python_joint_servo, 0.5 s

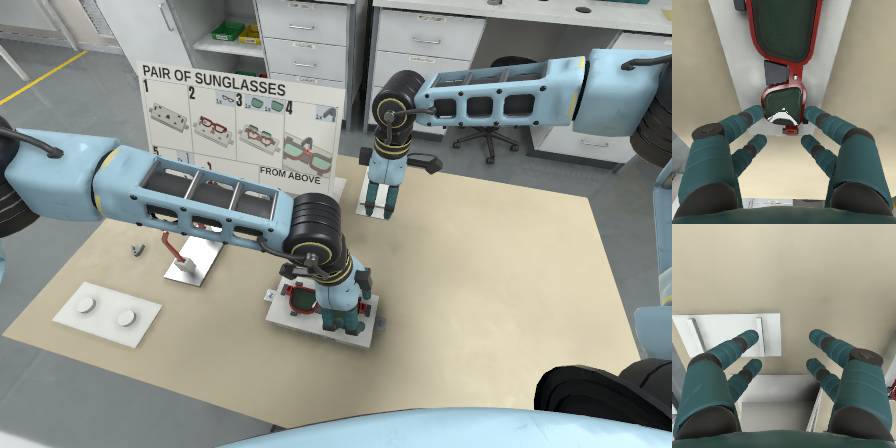R joints 108 37 -119 96 -77 71 76, 496 -170 75, 0 0 -100, -92 40 0, 52, tips 19 -34 131, 19 34 131, -19 34 131, -19 -34 131. L joints 100 12 -111 115 -85 54 76, 290 -70 45, -12 -24 -96, 92 -40 -1, 40, tips 18 28 131, 19 -28 131, -19 -28 131, -19 28 131. Torso joints 725. Base. Camera 126 -13 535, 57 -9 -81, -16 -99 0
right.servo_j([1.878, 0.651, -2.079, 1.671, -1.350, 1.239, 1.330])
right.gripper.move(0.052)
right.move_thumb(0.019, -0.034, 0.131)
right.move_index(0.019, 0.034, 0.131)
right.move_middle(-0.019, 0.034, 0.131)
right.move_ring(-0.019, -0.034, 0.131)
left.servo_j([1.741, 0.207, -1.943, 2.012, -1.480, 0.938, 1.323])
left.gripper.move(0.040)
left.move_thumb(0.018, 0.028, 0.131)
left.move_index(0.019, -0.028, 0.131)
left.move_middle(-0.019, -0.028, 0.131)
left.move_ring(-0.019, 0.028, 0.131)
torso.move(0.725)
base.move(0.000, 0.000, 0.000)

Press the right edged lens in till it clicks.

right.move_middle(-0.019, 0.033, 0.131)
right.move_ring(-0.019, -0.033, 0.131)
left.servo_j([1.755, 0.215, -1.924, 2.022, -1.460, 0.954, 1.321])
left.gripper.move(0.015)
left.move_thumb(0.018, 0.015, 0.131)
left.move_index(0.019, -0.015, 0.131)
left.move_middle(-0.019, -0.016, 0.131)
left.move_ring(-0.019, 0.017, 0.131)
